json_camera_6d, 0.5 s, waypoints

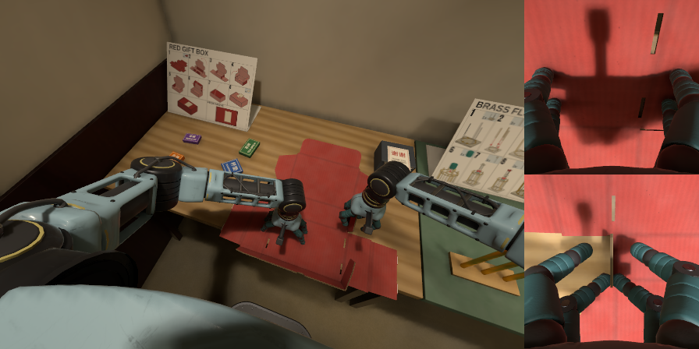R 284 140 676, 0 58 81, -95 -26 19, 37, tips 19 -26 131, 19 26 131, -19 7 129, -19 -7 130. L 72 182 728, 0 58 81, -95 -26 19, 112, tips 18 66 131, 19 -66 131, -19 -66 131, -19 66 131. Base. Head 20 54. Camera 1473, 0 -58 -81
{"right": {"position": [0.284, 0.140, 0.676], "rotation": [-0.327, 0.771, -0.547, -0.945, -0.264, 0.192], "gripper": 0.037, "thumb": [0.019, -0.026, 0.131], "index": [0.019, 0.026, 0.131], "middle": [-0.019, 0.007, 0.129], "ring": [-0.019, -0.007, 0.130]}, "left": {"position": [0.072, 0.182, 0.728], "rotation": [-0.322, 0.770, -0.551, -0.947, -0.261, 0.190], "gripper": 0.112, "thumb": [0.018, 0.066, 0.131], "index": [0.019, -0.066, 0.131], "middle": [-0.019, -0.066, 0.131], "ring": [-0.019, 0.066, 0.131]}, "base": [0.000, 0.000, 0.000], "head": [0.349, 0.949]}

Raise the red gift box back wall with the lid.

{"right": {"position": [0.261, 0.200, 0.644], "rotation": [-0.319, 0.768, -0.556, -0.948, -0.258, 0.187], "gripper": 0.037, "thumb": [0.019, -0.026, 0.131], "index": [0.019, 0.027, 0.131], "middle": [-0.019, -0.005, 0.124], "ring": [-0.019, 0.004, 0.124]}, "left": {"position": [0.071, 0.187, 0.735], "rotation": [-0.312, 0.775, -0.549, -0.950, -0.254, 0.181], "gripper": 0.102, "thumb": [0.019, 0.062, 0.133], "index": [0.019, -0.062, 0.132], "middle": [-0.019, -0.059, 0.134], "ring": [-0.019, 0.060, 0.134]}, "base": [0.000, 0.000, 0.000], "head": [0.349, 0.949]}
